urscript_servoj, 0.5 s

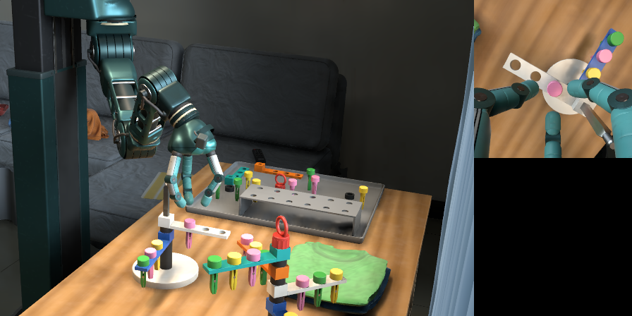R joints 51 57 82 30 -97 135, 497 -444 177, 13 -24 -96, -99 -8 -11, 37, tips 0 -27 152, 23 14 152, -23 13 152. Torso joints 475. Base. Camera 965 -1640 702, -28 90 -32, 95 31 5
servoj([0.8931, 1.0031, 1.4252, 0.5167, -1.7014, 2.3511])
rq_move(191)
set_thumb([0.000, -0.027, 0.152])
set_index([0.023, 0.014, 0.152])
set_middle([-0.023, 0.013, 0.152])
set_torso([0.475])
set_base([0.000, 0.000, 0.0000])

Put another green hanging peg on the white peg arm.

servoj([0.8934, 1.0087, 1.4230, 0.5173, -1.7046, 2.3530])
rq_move(190)
set_index([0.023, 0.013, 0.153])
set_middle([-0.024, 0.013, 0.152])
set_torso([0.524])
set_base([0.000, 0.000, 0.0005])
